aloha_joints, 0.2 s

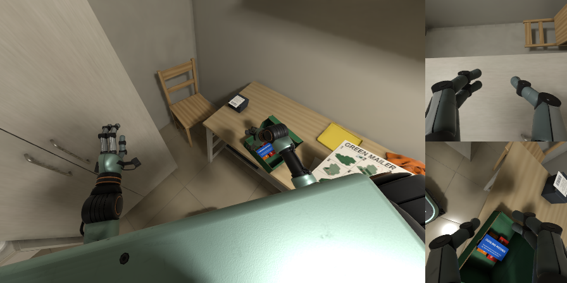R joints -7 23 107 26 -71 31, 495 -315 177, 46 9 -88, 82 -42 38, 55, tips 0 -37 145, 12 35 146, -12 35 146. L joints -32 8 140 -2 -16 3, 476 239 448, 100 -7 3, 4 10 -99, 50, tips 0 34 146, 12 -33 146, -12 -33 146. Torso joints 891. Base. Camera 129 -10 857, 50 -13 -85, -23 -97 1
[-0.565, 0.140, 2.450, -0.039, -0.271, 0.052, 0.40, 0.000, 0.034, 0.146, 0.012, -0.033, 0.146, -0.012, -0.033, 0.146, -0.120, 0.407, 1.872, 0.445, -1.235, 0.536, 0.43, 0.000, -0.037, 0.145, 0.012, 0.035, 0.146, -0.012, 0.035, 0.146, 0.891, 0.000, 0.000, 0.000]

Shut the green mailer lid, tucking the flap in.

[-0.561, 0.140, 2.447, -0.041, -0.274, 0.056, 0.40, 0.000, 0.034, 0.146, 0.012, -0.033, 0.146, -0.012, -0.033, 0.146, -0.118, 0.405, 1.867, 0.444, -1.235, 0.533, 0.43, 0.000, -0.037, 0.145, 0.012, 0.035, 0.146, -0.012, 0.035, 0.146, 0.891, -0.042, -0.028, 0.002]
